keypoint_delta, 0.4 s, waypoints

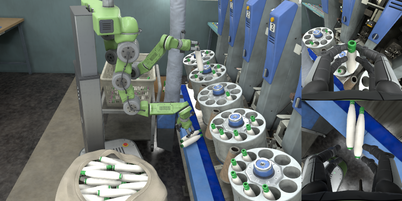R 264 994 1318, 17 92 34, 70 13 -70, 52, tips 18 -34 147, 18 34 147, -18 34 147, -18 -34 146. L 309 486 1544, 80 26 54, 60 -27 -75, 13, tips 18 14 145, 18 -15 145, -18 -18 146, -18 17 146. Base. Camera 1566, 2 50 87, 100 -3 0

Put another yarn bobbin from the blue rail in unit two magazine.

R502525498521515476518496459t500500500i500501500m500500500r500500501 L535508491484481531497472511t500489495i500518493m500522491r500478490 B500500500
